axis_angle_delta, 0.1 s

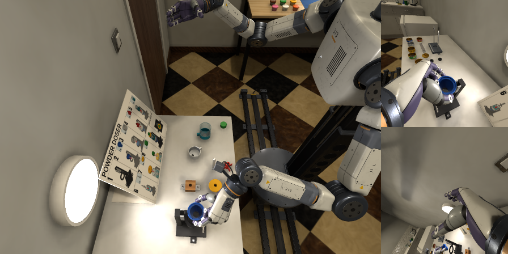R 648 -122 1343, 1 100 10, 100 -1 0, 96, tips 15 -12 123, 21 106 124, 4 106 125, -13 107 122, -28 104 102. L 585 466 989, 68 -7 -73, -9 -100 1, 35, tips 15 -11 124, 15 -79 125, 6 -44 66, -10 -41 59, -22 -40 54. Camera 583 654 1734, 4 -58 -81, -100 -5 -2

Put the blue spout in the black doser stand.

right position: 0.1 -0.1 -0.1
left position: -0.1 0.2 -2.8; rotation: 0.63 0.05 0.77 0.2; gripper: 2.0; thumb: 0.0 -0.6 0.0; index: 0.0 0.5 0.0; middle: 0.0 0.0 0.0; ring: 0.0 0.0 0.0; little: 0.0 0.0 0.0
